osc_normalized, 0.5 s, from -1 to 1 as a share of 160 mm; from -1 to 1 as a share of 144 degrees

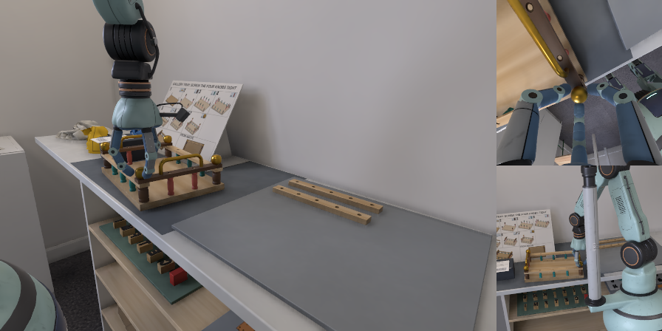R 286 198 92, 0 0 -100, -89 -46 0, 29, tips 0 -23 147, 20 11 147, -20 11 147. Base. Camera 33 -362 284, 69 66 -30, 70 -71 3

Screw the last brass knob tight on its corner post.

[0.000, 0.000, 0.000, 0.000, 0.000, 0.002, 0.91, 0.000, 0.103, -0.040, -0.130, -0.073, -0.064, 0.133, -0.075, -0.063, 0.000, 0.000, 0.000]
